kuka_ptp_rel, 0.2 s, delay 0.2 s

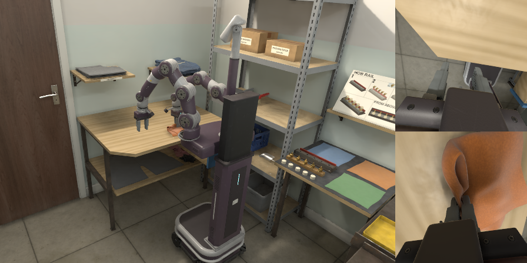R joints -18 60 -3 83 3 47 105, 503 -38 833, -12 0 -99, -99 -1 12, 9. L joints 25 12 19 114 3 33 -27, 371 330 950, 5 0 -100, 0 -100 0, 45. Torso joints 676. Base. Camera -1127 1117 1744, 69 -58 -43, -62 -78 6

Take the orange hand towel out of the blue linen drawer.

R: PTP_REL {A1 0.24, A2 0.50, A3 -0.21, A4 -0.87, A5 0.49, A6 0.66, A7 -0.92}
R: GRIP(21.6)
